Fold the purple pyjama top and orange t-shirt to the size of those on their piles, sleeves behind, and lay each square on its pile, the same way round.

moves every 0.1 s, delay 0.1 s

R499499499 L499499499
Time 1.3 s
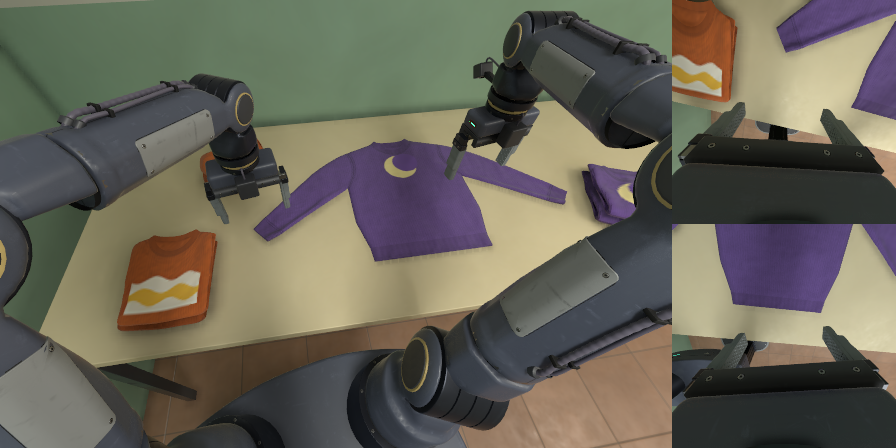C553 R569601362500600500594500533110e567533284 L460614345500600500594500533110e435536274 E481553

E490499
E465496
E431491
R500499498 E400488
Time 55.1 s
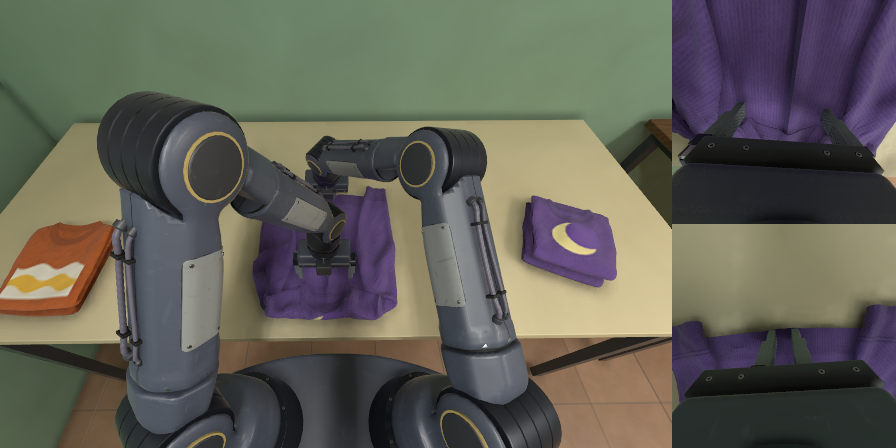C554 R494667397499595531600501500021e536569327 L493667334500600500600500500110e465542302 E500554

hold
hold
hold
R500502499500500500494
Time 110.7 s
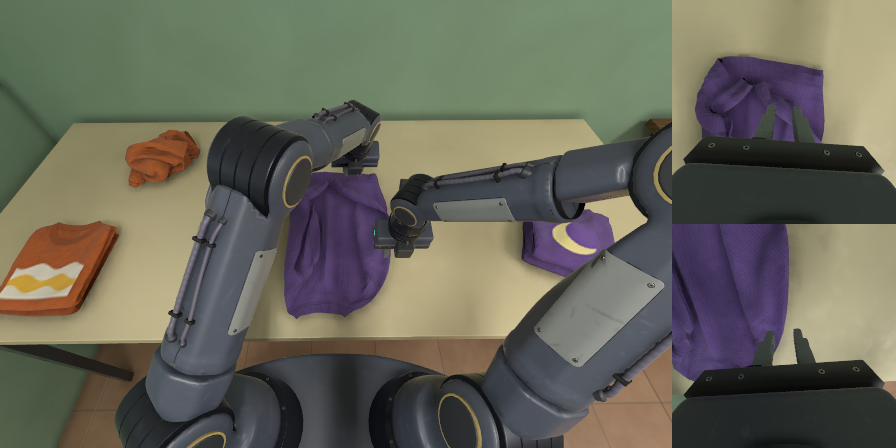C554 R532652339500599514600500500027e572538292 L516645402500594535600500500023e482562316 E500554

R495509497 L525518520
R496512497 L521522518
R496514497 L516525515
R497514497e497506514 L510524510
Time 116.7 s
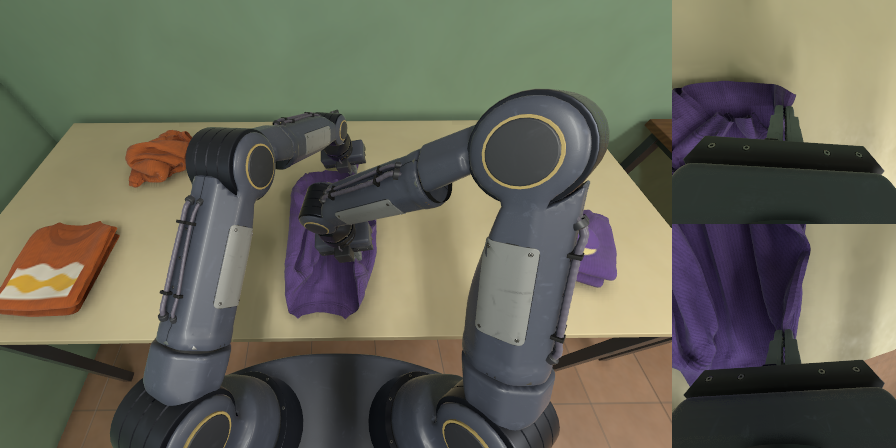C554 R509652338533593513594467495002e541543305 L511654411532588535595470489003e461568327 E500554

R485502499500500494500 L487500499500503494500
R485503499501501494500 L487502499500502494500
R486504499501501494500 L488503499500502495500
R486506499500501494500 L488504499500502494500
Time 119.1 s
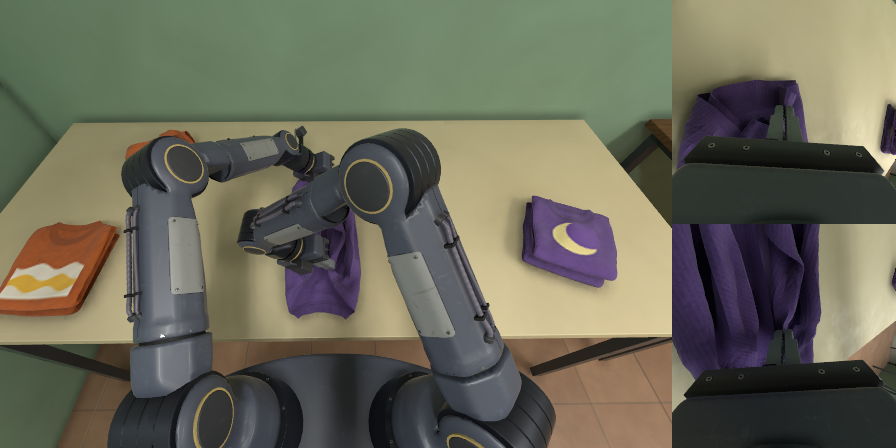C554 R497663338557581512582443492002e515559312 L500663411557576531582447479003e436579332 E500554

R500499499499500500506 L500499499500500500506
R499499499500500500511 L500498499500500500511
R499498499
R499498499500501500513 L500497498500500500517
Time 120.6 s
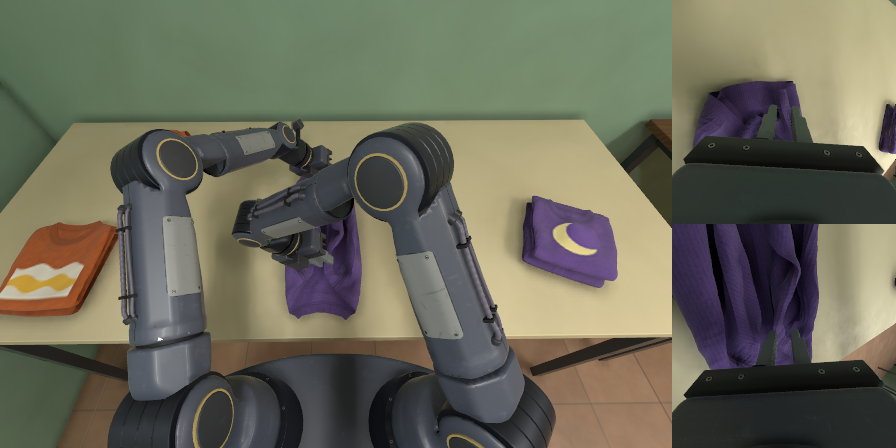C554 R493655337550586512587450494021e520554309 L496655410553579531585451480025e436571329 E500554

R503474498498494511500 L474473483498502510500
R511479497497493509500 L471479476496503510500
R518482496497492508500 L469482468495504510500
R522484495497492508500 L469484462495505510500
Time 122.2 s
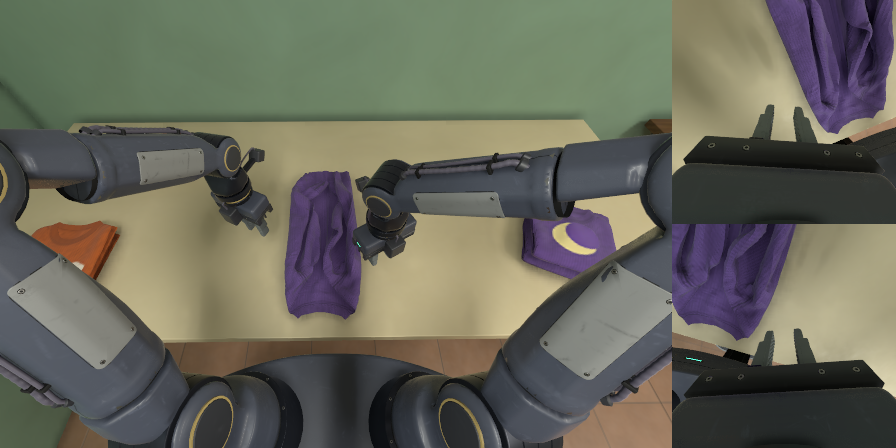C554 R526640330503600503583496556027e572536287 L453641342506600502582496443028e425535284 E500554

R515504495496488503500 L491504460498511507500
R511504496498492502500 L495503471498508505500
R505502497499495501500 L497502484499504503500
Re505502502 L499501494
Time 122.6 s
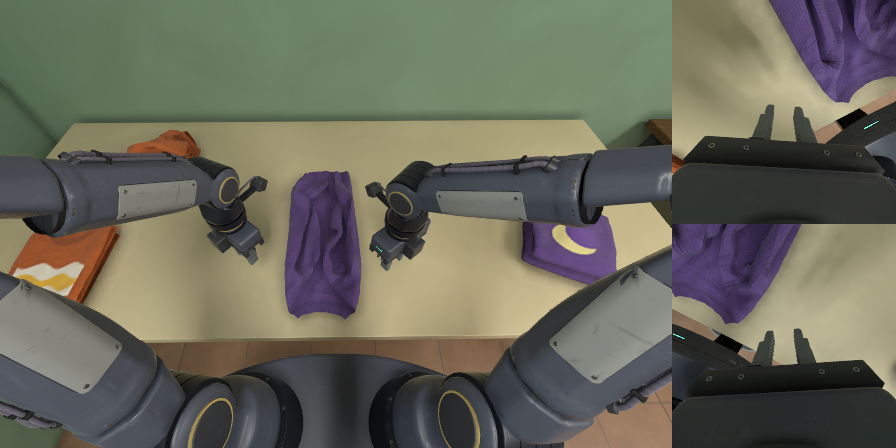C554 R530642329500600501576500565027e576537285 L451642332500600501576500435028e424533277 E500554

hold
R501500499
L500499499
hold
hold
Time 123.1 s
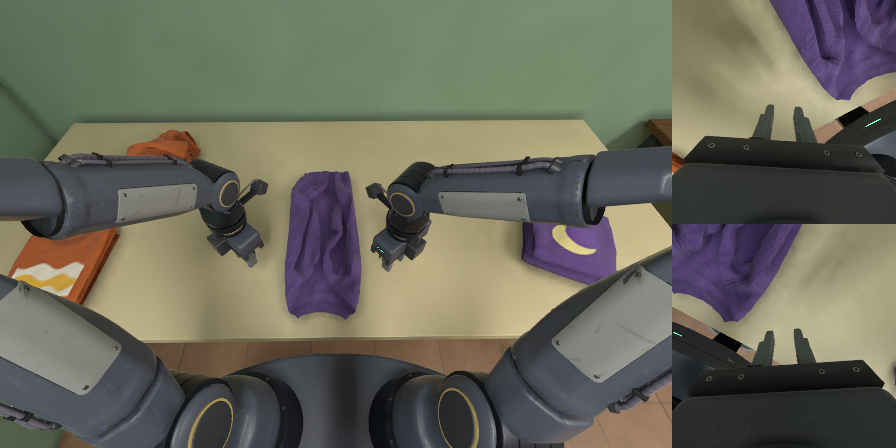C554 R530642329500600501576500565027e577537285 L451642331500600500576500436028e424533277 E500554

R499500498500497501500 L501499497500504499500
R499500497500493501503 L502500495500508499503
R498500495501489502500 L503500493501511498500
R496500493501486502504 L504501491501514498500
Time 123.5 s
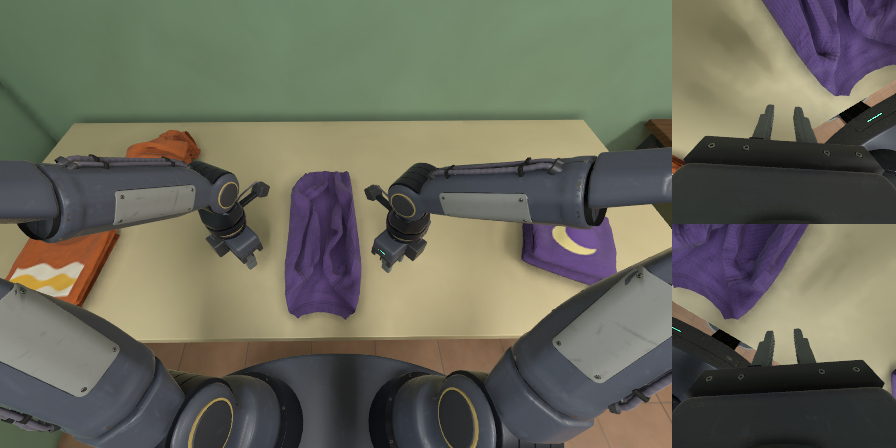C554 R530642328498600501570501571030e577537285 L451642330502600501570499428028e424533276 E500554

R495501492501484502500 L506501490501516498500
R493503492501483502500 L508502489501517498500
R492504491501483503500 L509503489502517497500
R491504490501484503500 L510504489501516497503
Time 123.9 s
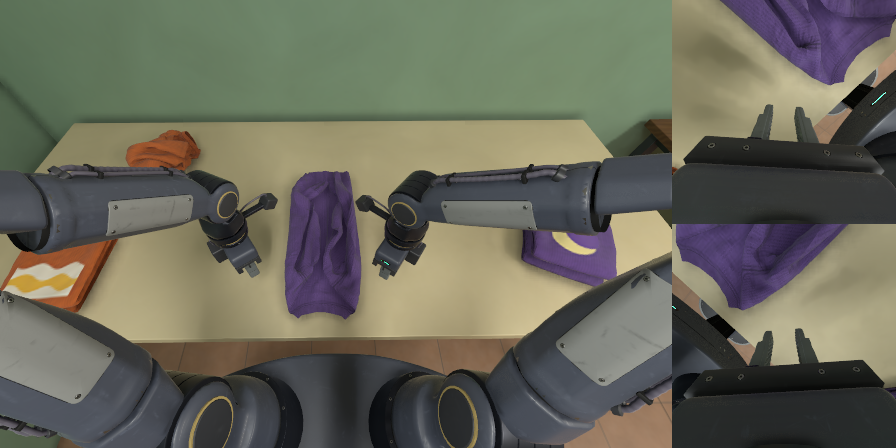C554 R527643325495600501551502586031e578537284 L454643326505600502550499414031e423533273 E500554

R490504490501484503500 L511505489501516497500
R488505490501484502504 L512505488501516498500
R487507489501484502500 L513506488501516498500
R486507489501484503505 L514507487501516497503
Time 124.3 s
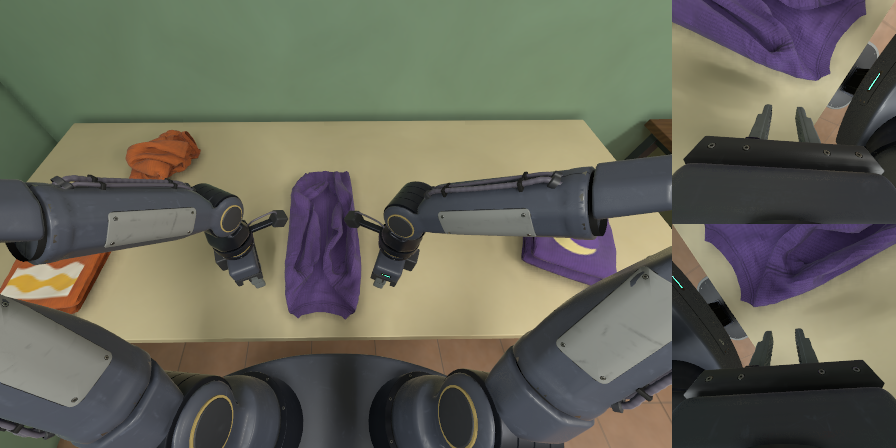C554 R522646321491600501529502596031e578538287 L459646321509600501529499404034e423533274 E500554

R487508489501484503500 L514508487501516497500
R486509488501484503500 L514508487501516497500
R485509488502485502500 L515509487502515498500
R484511488502488502500 L516511487502513498500
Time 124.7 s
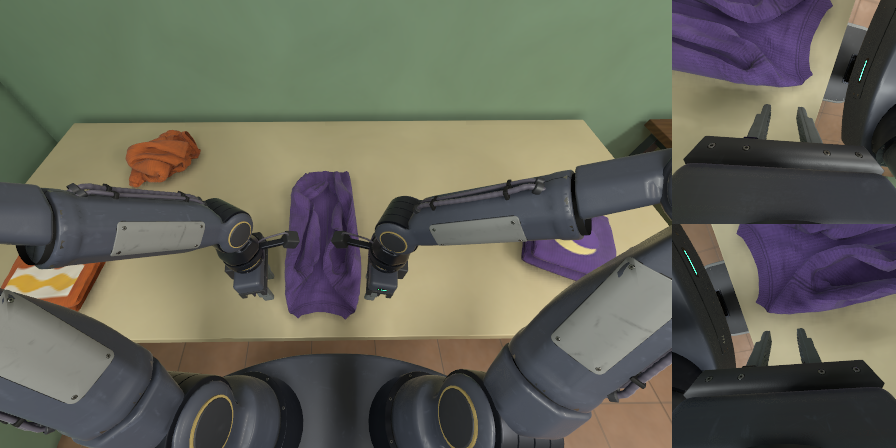C554 R515650316487599500504500600036e577540291 L466650315513599500504500400037e423533276 E500554

R482518486502493501500 L519518486502508499500
R481524486502497500500 L520523487502502500500
R483523488502499500500 L518523488502500500500
R487518491 L513518490
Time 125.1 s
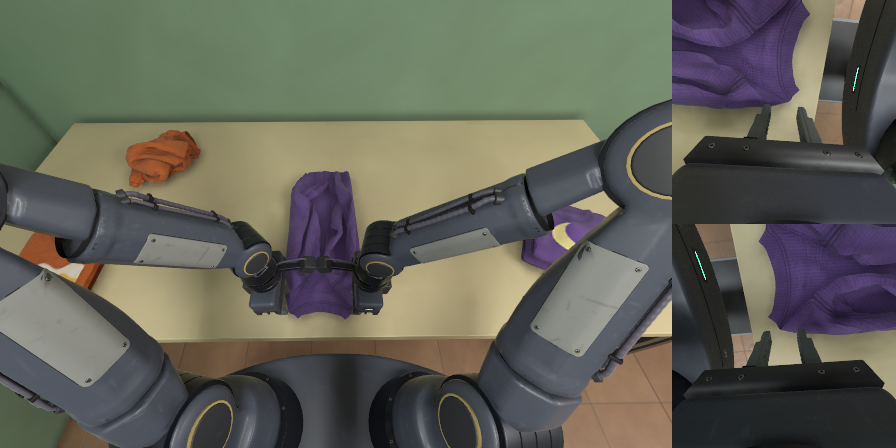C554 R508659311486599502500498600036e567542300 L473658311514599502499502400037e430535286 E500554

R493509494 L507509494
hold
hold
hold
hold
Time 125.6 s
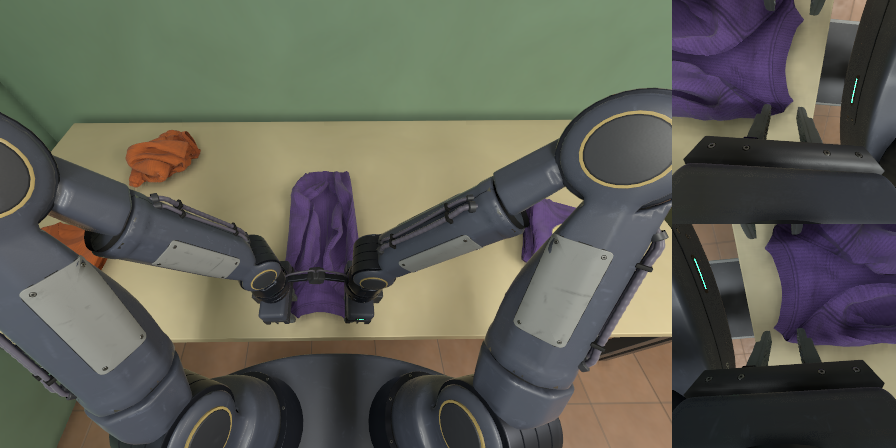C554 R506661310486599502500498600036e564543303 L475661310514599503499503400037e432535289 E500554

hold
L500500500501500500500
hold
hold
hold
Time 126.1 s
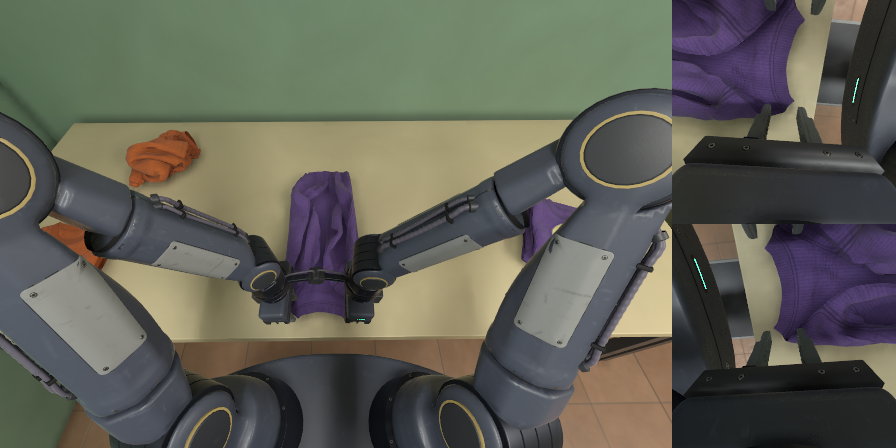C554 R506661310486599502500497600036e564543303 L475661310514599503499503400037e433535289 E500554

R500502500501500500500 L500501500
R500504500 L500503500
R500506499 L500506499
R500507499 L501508498
R500508499 L501509499
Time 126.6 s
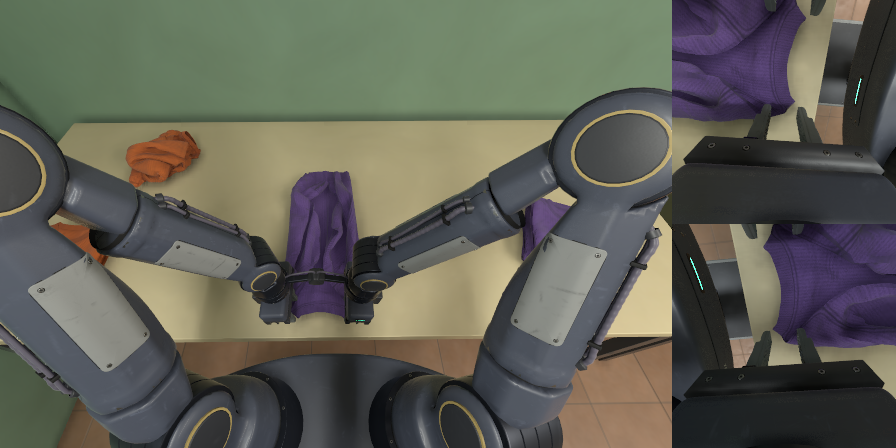C554 R506663310486599503500497600036e562543304 L475663310514599503499503400037e435536291 E500554

R501509500501501500500 L501509499500499500500
R501507500 L500507499
R500504499 L501504499
R500502499 L501502499
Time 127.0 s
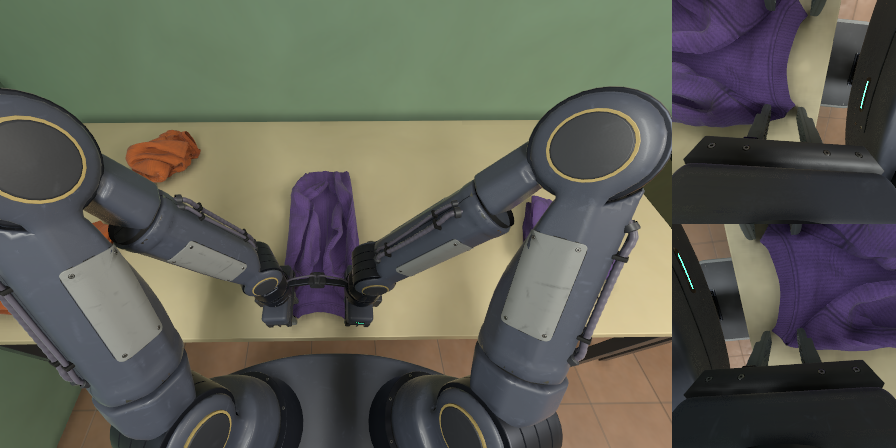C554 R506666310486599504501496600036e559544306 L475667310514599503500503400037e438537295 E500554

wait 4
R500500499
hold
R500501499 L500501499
hold
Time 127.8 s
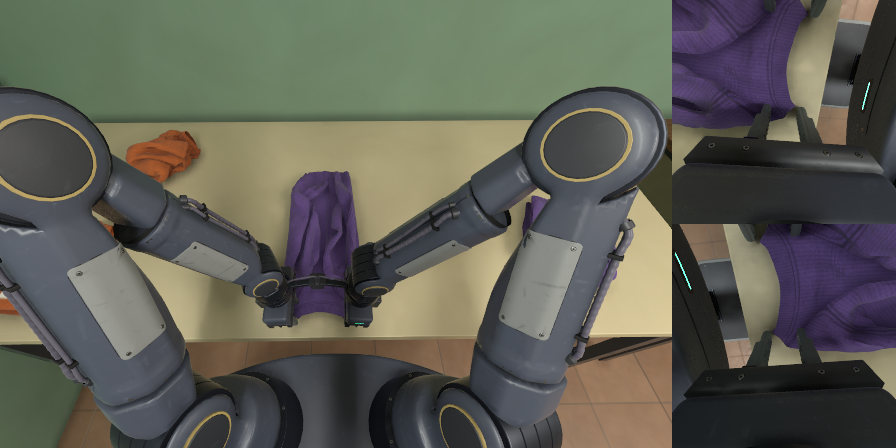C554 R506667310486599504501496600036e558544306 L475667310514599503500503400037e439537295 E500554

R500501499 L500502499
R500501499
R500501499500500500493 L500501499500500500494
R500501500 L501501500
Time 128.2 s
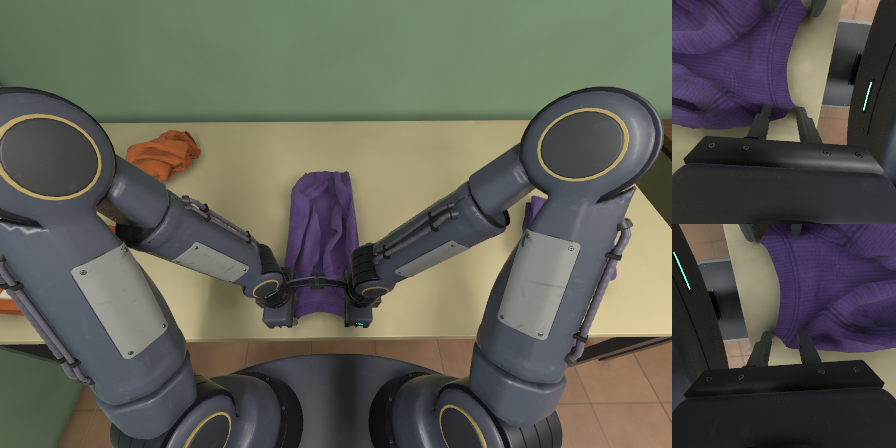C554 R506667310486599504501496600036e558544306 L475667310514599504500504400036e440537295 E500554

R500501502500500500490 L501501502499500500487
R500501503 L500501503
R500501503 L500501503500500500490
R500501502500500501490 L500501502500500500490
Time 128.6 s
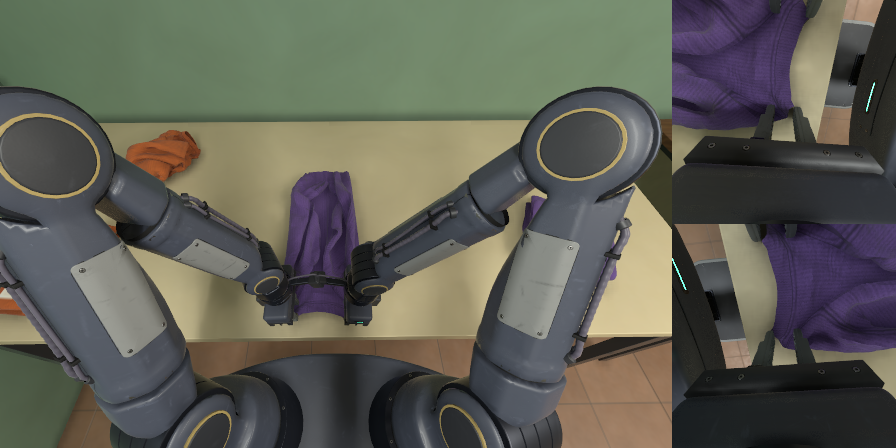C554 R506667312486599505501495600020e558544306 L476667311514599503500503400023e439537296 E500554

R500501503500500501490 L500501502500500500490
R500501503499500500491 L500501504500500500490
R500501503499500500492 L500501504500500500490
R500501502500500500495 L500502502500500500491
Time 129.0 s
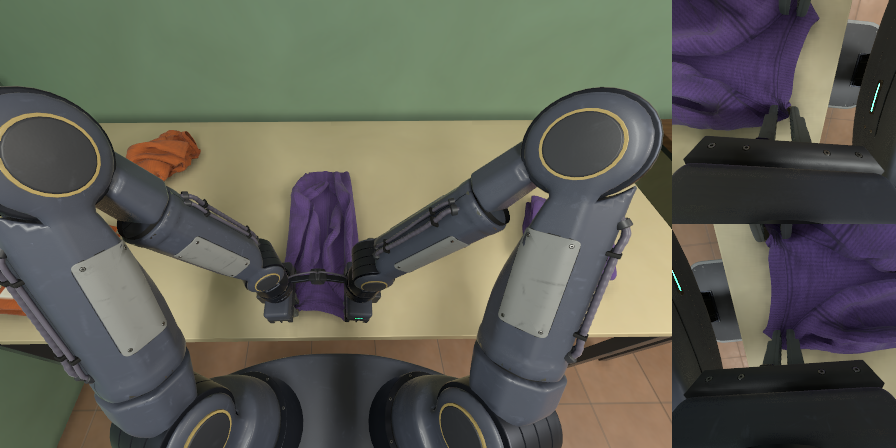C554 R506667313486599504501496600007e559545307 L475667313514599504500504400015e438538296 E500554

R500501503 L500501502500500500493
hold
L500502501
hold
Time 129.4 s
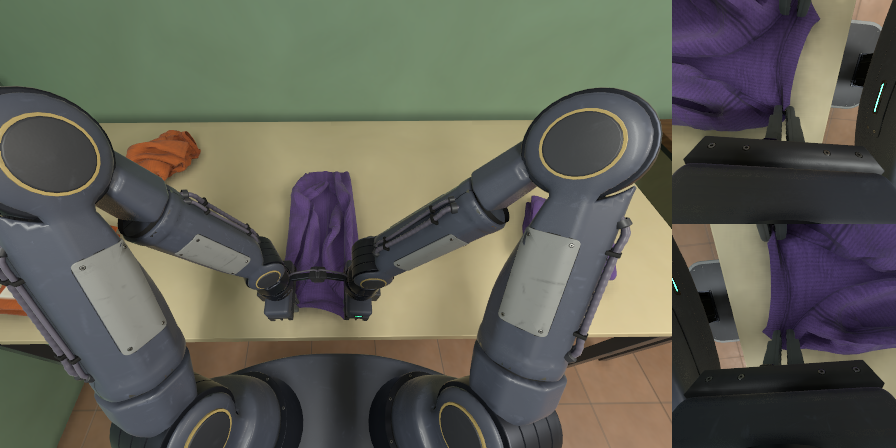C554 R506667314486599504501496600007e560545307 L476667314514599504500504400005e438538297 E500554

hold
hold
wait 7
R501498499500500500508
R502495498500500500521
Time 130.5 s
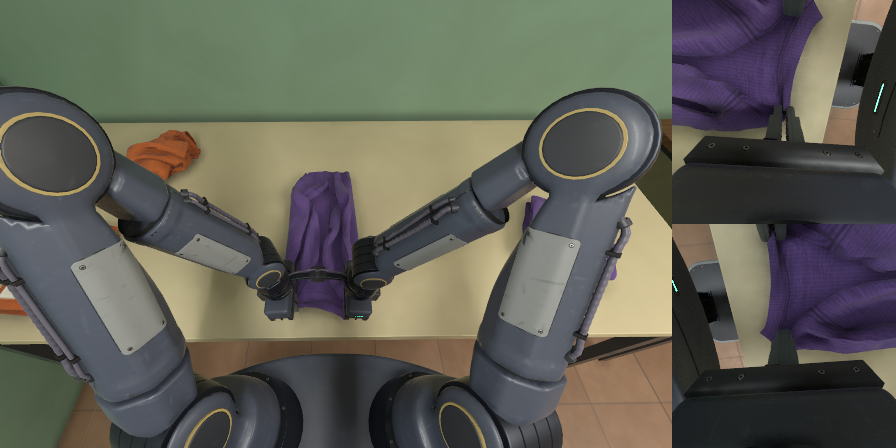C554 R506667314486599505501495600000e560545307 L476667314514599504500504400005e438538297 E500554

R501493497
R500492495501499499539
R500493492503499499500
R500496489505500500533
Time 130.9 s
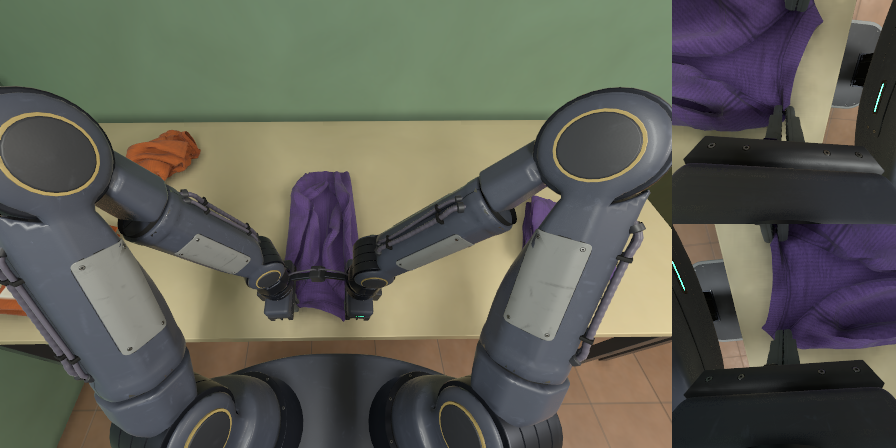C554 R507664313486599506500494600014e560543304 L476667314514599504500504400005e438538297 E500554

R500501492
R500505496502500500500
R500508499
R500508499
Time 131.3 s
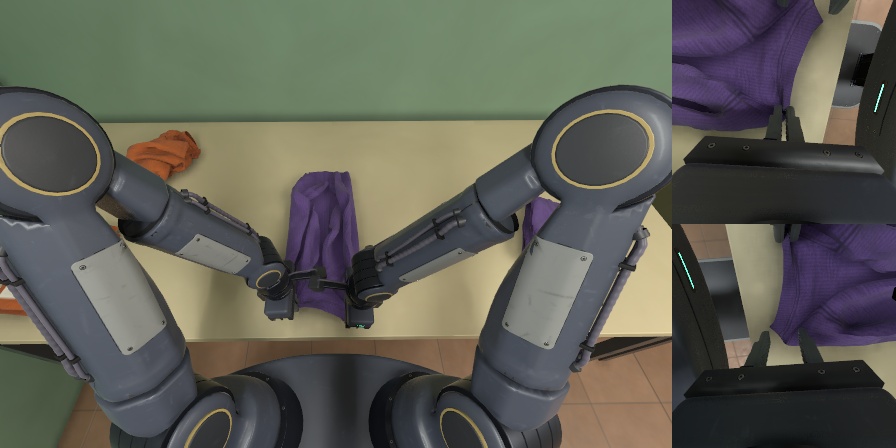C554 R507666310486599510500490599040e556541303 L476667314514599504500504400005e438538297 E500554

R501505499
hold
hold
hold
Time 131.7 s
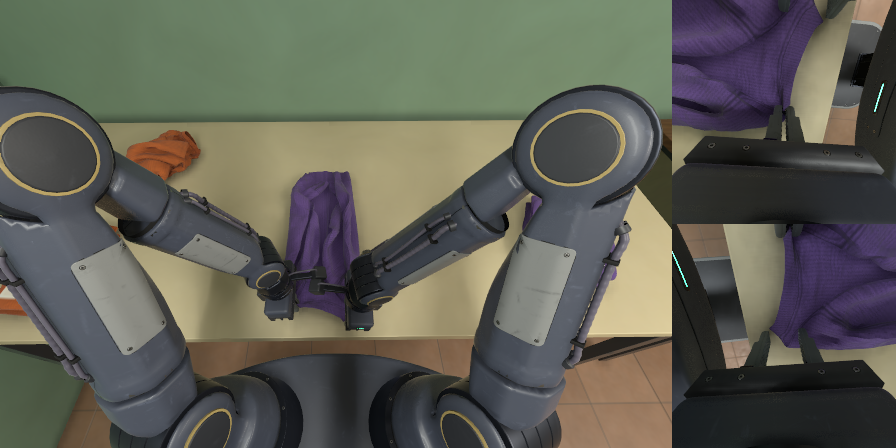C554 R507667310486599510500490599040e554542303 L476667314514599504500504400005e438538297 E500554

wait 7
R500501499
hold
R499501499
R499502499
hold
R500501500500500500492
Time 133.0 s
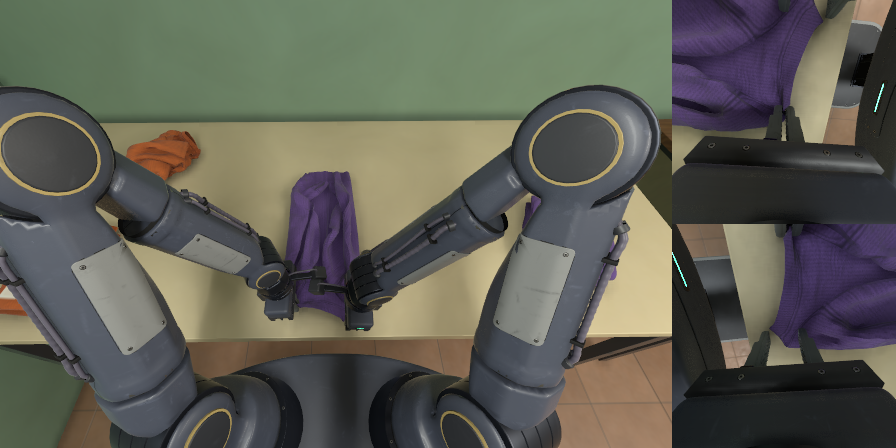C554 R507667310487599510500490599040e554542304 L475667314514599504500504400005e438538297 E500554

R500500501
R500500502500500501484
R500500503
R499500504501500500490
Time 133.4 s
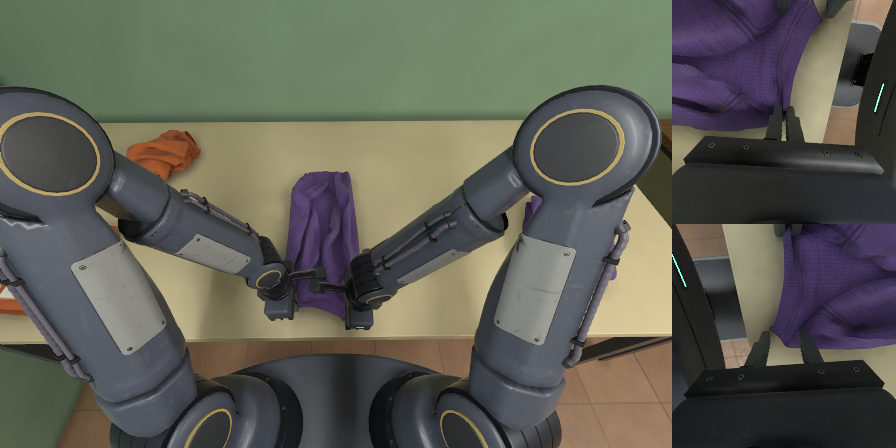C554 R507667311486599509500490600028e555542304 L476667314514599504500504400005e438538297 E500554

R500500503500500500490
R500500503500500500490
R500501503500500500490
R499501503
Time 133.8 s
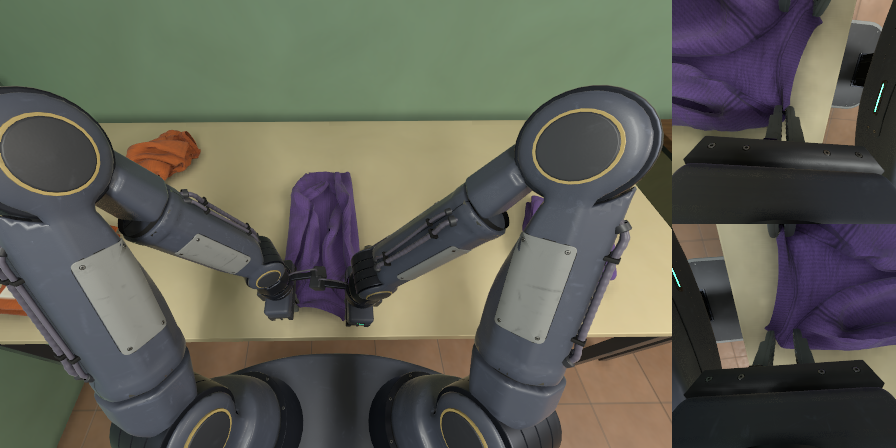C554 R507667312486599510500490600024e555543305 L476667314514599504500504400005e438538297 E500554

R499500503
R500501502500500500493
R500501501500500500493
hold
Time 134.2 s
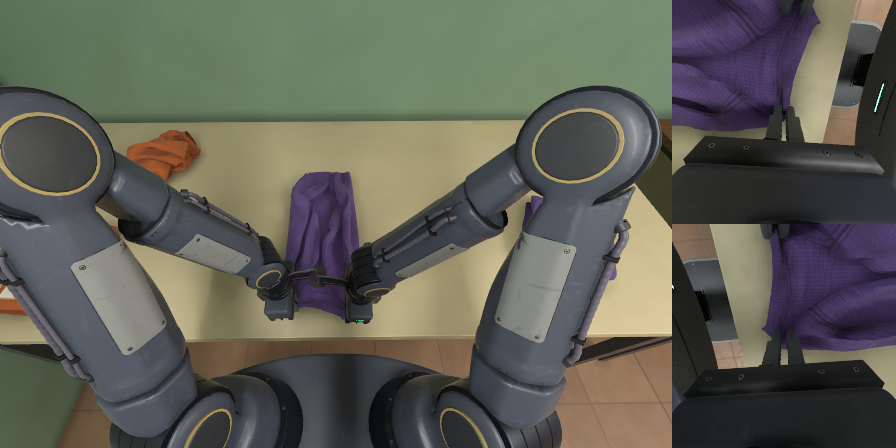C554 R507667314486599510500490599005e556543305 L476667314514599504500504400005e438538297 E500554

R500501499500500500495
hold
hold
hold
R500497498499500500500 L500497498
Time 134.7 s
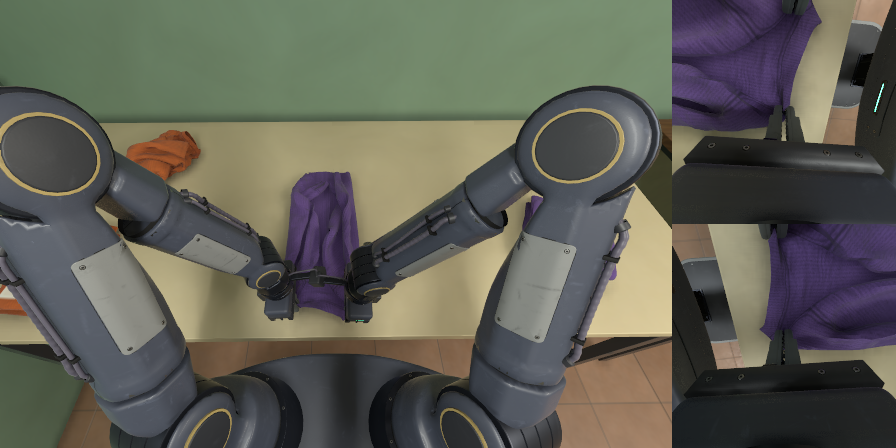C554 R507667314487599510500490599002e556543305 L476667314514599504500504400005e438538297 E500554

R500492496498500500500 L500492497
R500485495497500501500 L500485495500501500495
R500480493497500501500 L500480494
R500478493496500500500 L500477494
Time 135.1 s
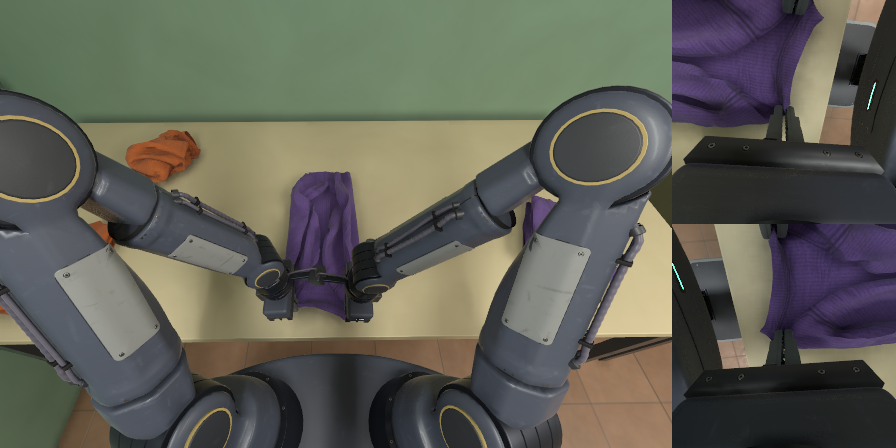C554 R507661312486599507500493600002e562541301 L475661312514599504500504400004e433536290 E500554

R500478493496500500500 L500478494
R500477494 L500477494499500500500
R500478494499500500500 L500478494
R500478494499500500500 L500478495499500500500
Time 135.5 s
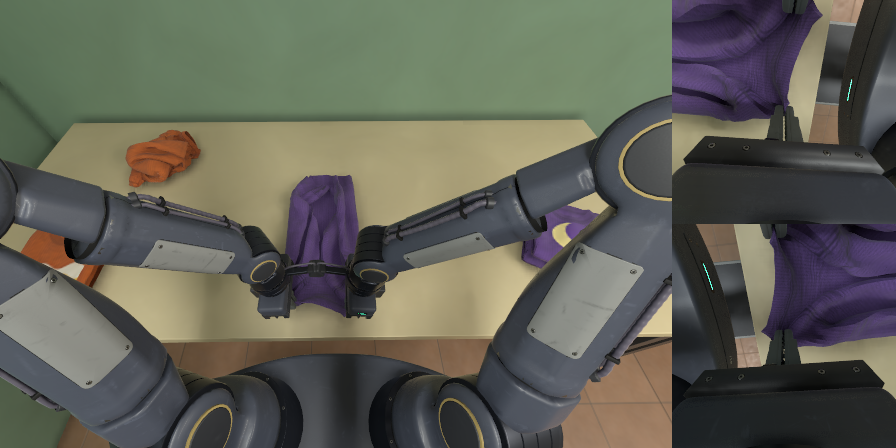C554 R507652310486599503500497600002e569539295 L475652310514599503500503400002e427533280 E500554

R500478495 L500477495
R500478495499500500500 L500477495499500500500
R500478495 L500478494
R500478495499500500500 L500478495499500500500
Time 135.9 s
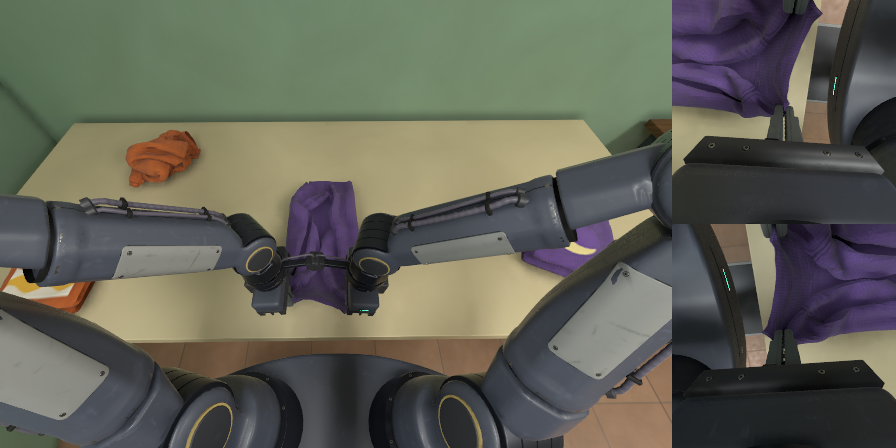C554 R507644308486599502500498600002e573536287 L475644309514599502500502400002e423532269 E500554

R500477495 L501477495499500500500
R500477495499500500500 L500478495
R500478495499500500500 L500478495499500500500
R500483496 L500482496
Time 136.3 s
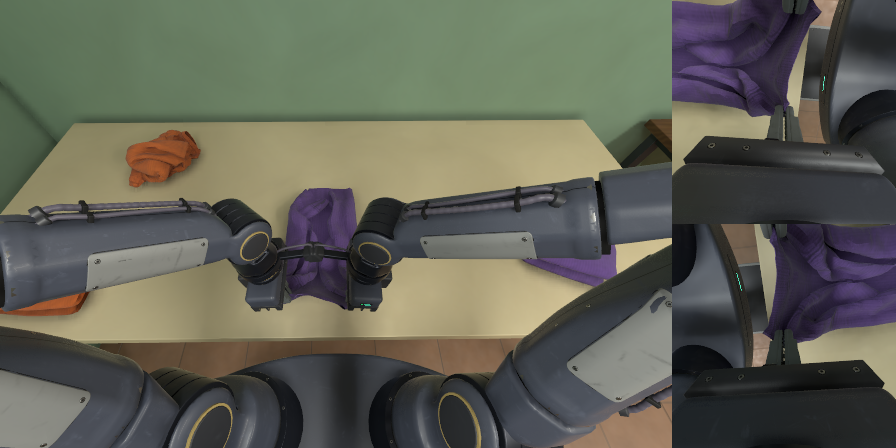C554 R507634307486599501500499600001e576534279 L475634307514599501500501400002e421532260 E500554

R500487498499500500500 L500487497499500500500
R500493498 L500493499
hold
L500500499
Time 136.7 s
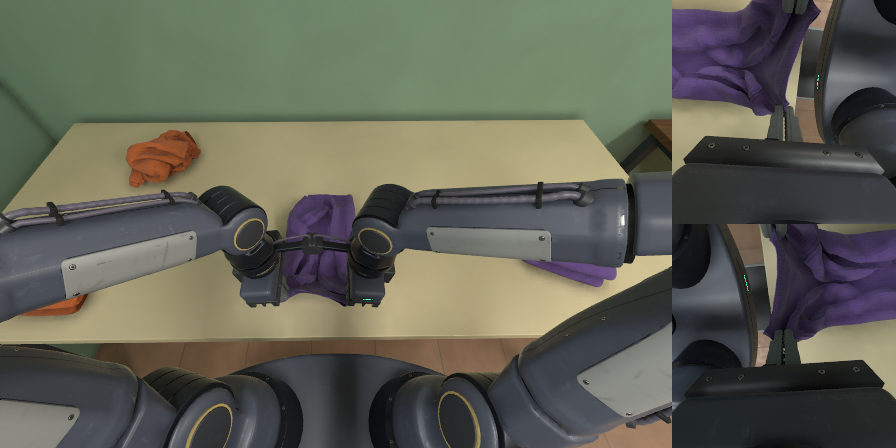C554 R507630306486599500500500600001e577534276 L475630306514599500500500400002e420532258 E500554

hold
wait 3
R500496504 L500496504
R501491510499500500500 L500492509499500500500
R501487516 L500487516
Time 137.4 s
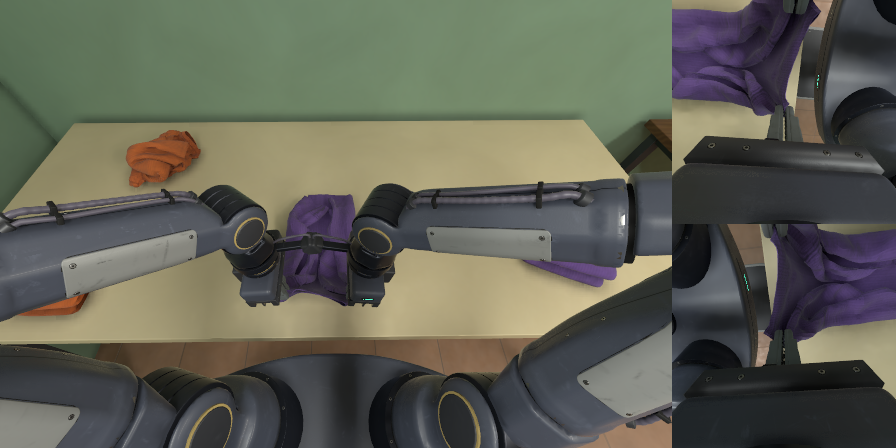C554 R507629307486599500500500600001e577534277 L475629307514599500500500400002e421532259 E500554

R500485521499501500500 L501484520499500500500
R500484523499501500500 L501484523499500500500
R500485523498500500500 L500486523498500500500
R500487523 L500487523
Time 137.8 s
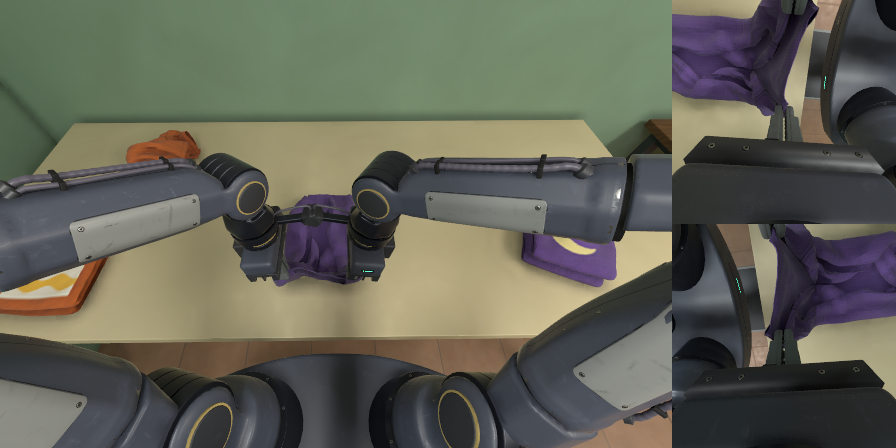C554 R507623316486599497501503600001e577535280 L475623316514599497500497400002e422532264 E500554

R500489524499500499500 L500488523499500500500
R500491524499500499500 L500491524499500500500
R500493525498500500500 L500493525498500500500
R500495525498500500500 L500495525498500500500
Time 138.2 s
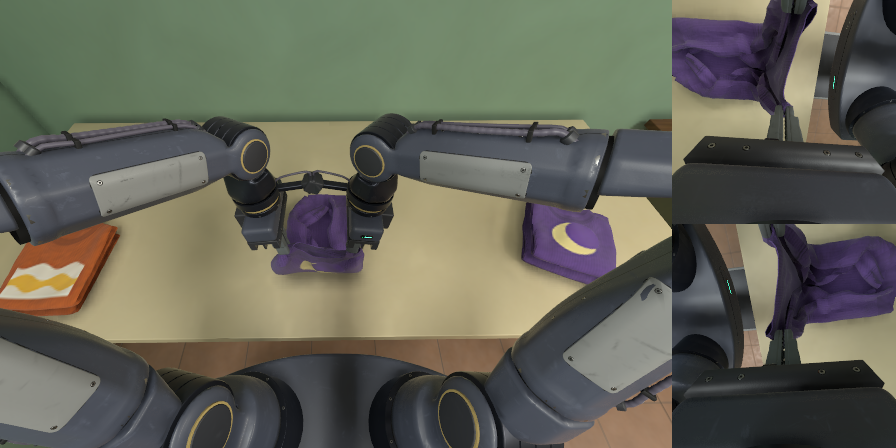C554 R507618327486599495500505600001e576538288 L475618327514599495500495400002e424532272 E500554

R500496526498500500500 L500496525498500500500
R500497526498500500500 L500497526498500500500
R500497526498500500500e497512523 L501497526498500500500
R500497526498500500500 L500497526498500500500
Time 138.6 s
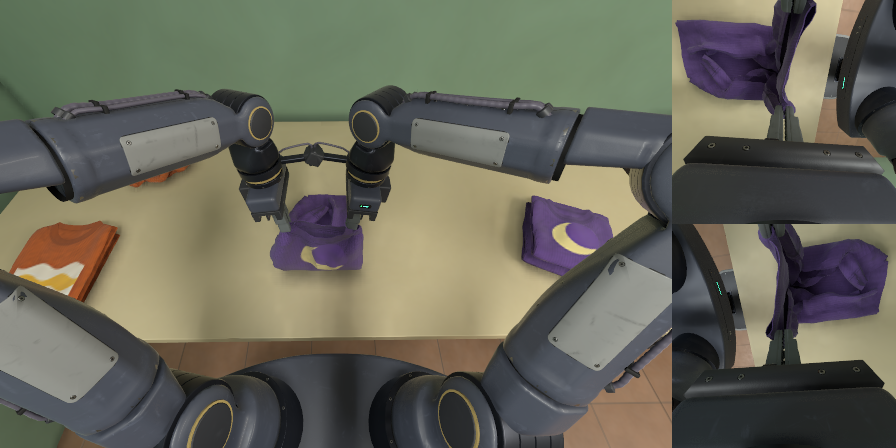C554 R507617338486599491500509600001e574542296 L475617338514599491500491400002e426534282 E500554

R500497527498500500500 L500497527497500500500
R500498526498500500500 L500498527
R500499526498500500500 L500499526498500500500
R500500525497500500500 L500500525497500500500
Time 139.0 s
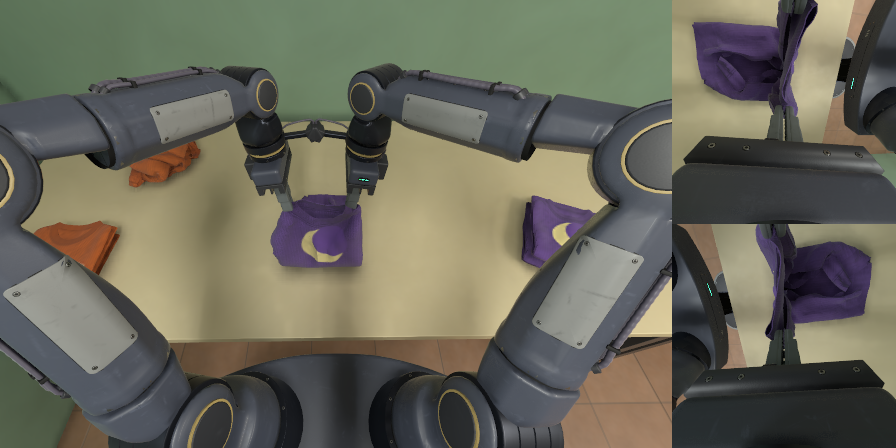C554 R507616351486598487500513599001e571547305 L476616351514598487499487401002e429538293 E500554

R500502525497500500500 L500502525497500500500
R500505525497500500500 L501505525497500500500
R500508525497500500500 L501508524497500500500
R500511524497500500500 L500511524497500500500
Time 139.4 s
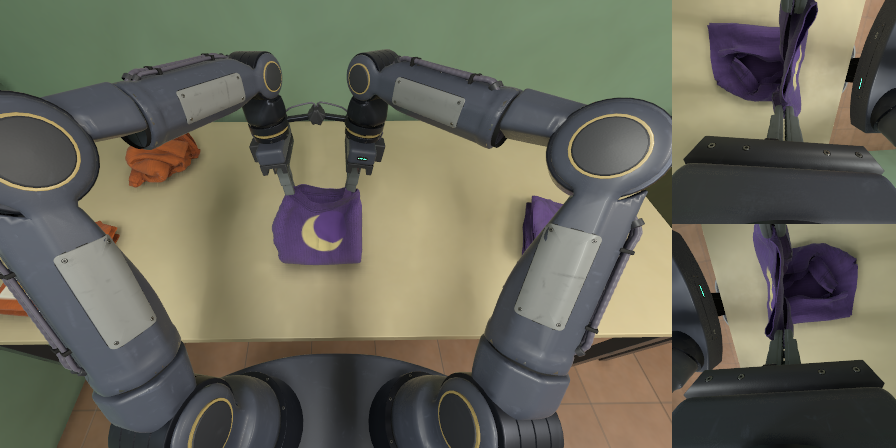C554 R507618361486598483500517598001e567553314 L476618361514598483499483402002e433544304 E500554

R500514523497500500500 L500513524497500500500
R500516523497500500500 L500516523497499500500
R500517523497500500500 L500517522497500500500
R501517521497501500500 L500517521497500500500
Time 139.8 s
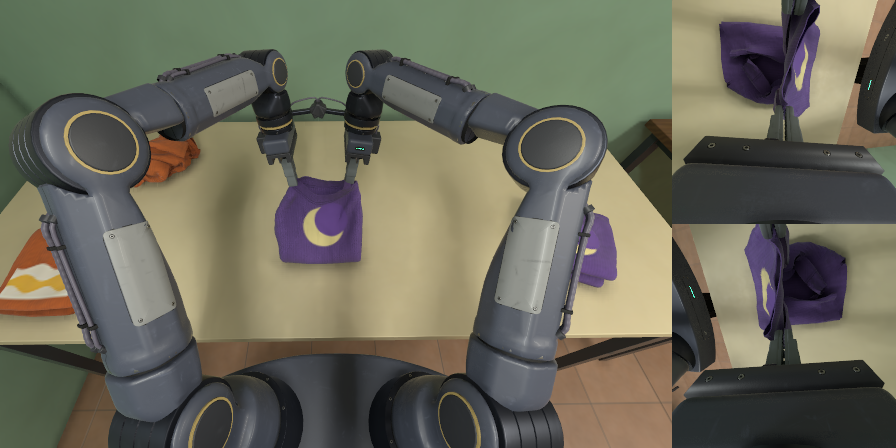C554 R507624371486597478500522597001e562562322 L476624371514597478500478402002e437552314 E500554

R500517519497500500500 L500518520496500500500
R500518518497500500500 L500518518496500500500
R500519517497500500500 L500519517497500500500
R500520516497500500500 L500520516498500500500
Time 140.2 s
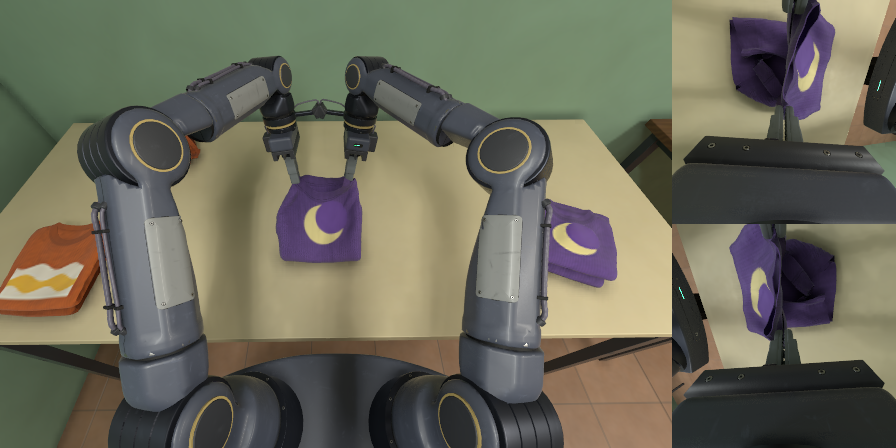C555 R507633380486595473500528596001e556572329 L476633380514595472500472404002e441563324 E500554

R500521515497500500500 L500522515497500500500
R500523514497500500500 L500523514497500500500
R500524514497500500500 L500524513497500500500
R500524511497500500500 L500524511497500500500
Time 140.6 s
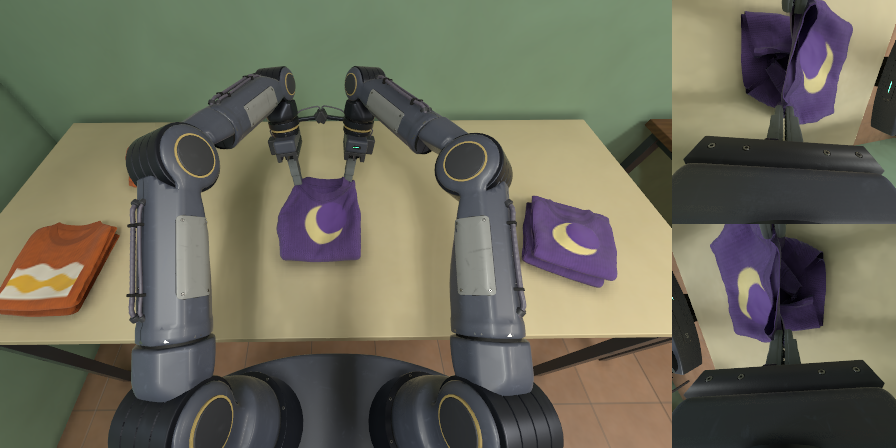C555 R507641386486594468500532595001e549583335 L476642386514594468499468405002e445575331 E500554

R500524509497500500500 L500524509497500500500
R501525508498500500500 L500525508498500500500
R500525506498500500500 L500525506498500500500
R500521504498500500500 L500521504
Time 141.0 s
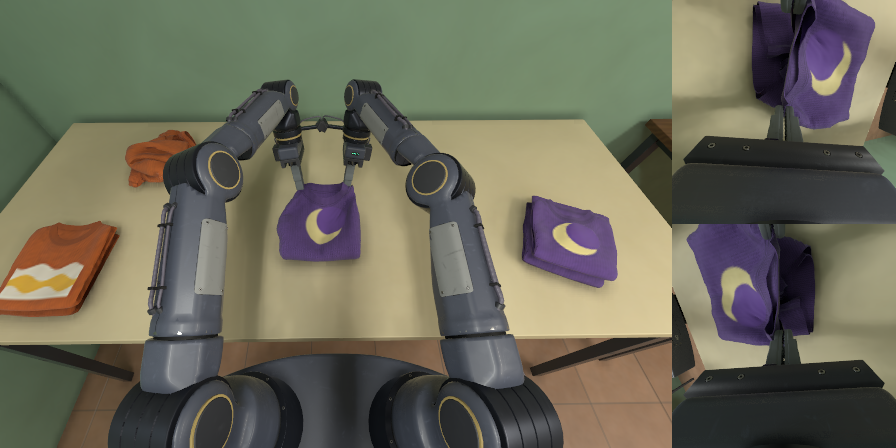C555 R507652391486592465500536593001e541596337 L476652390514592464499464407002e449587336 E500554

R500515502 L500515502499500500500
R501507499 L500506500
R501502497500500499500 L500502498
hold
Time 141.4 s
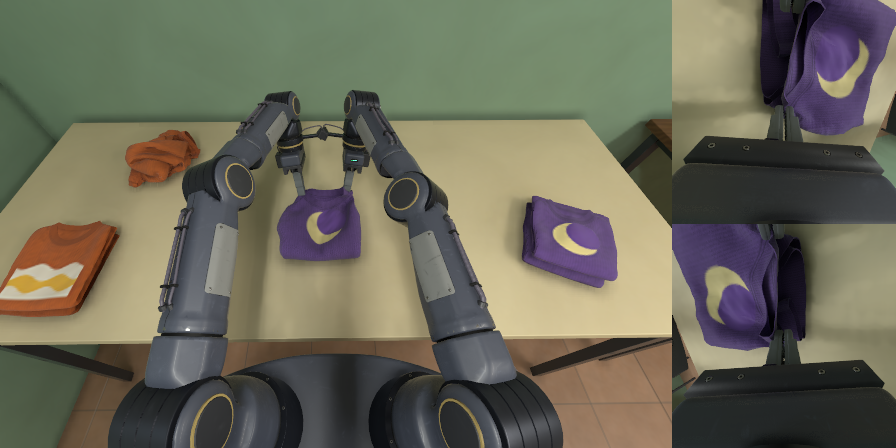C555 R507658392486592463500537593001e536603338 L476658392514592463499463407002e451592337 E500554

R500499497500500500500
hold
hold
L501499498
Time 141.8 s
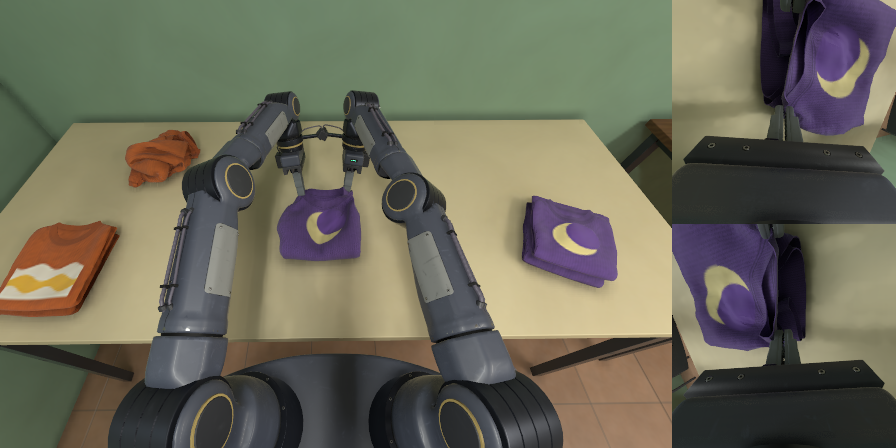C555 R507657392486592463500537593001e535603338 L476658392514592463499463407002e450592337 E500554

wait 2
L500498498
hold
L500499498
hold
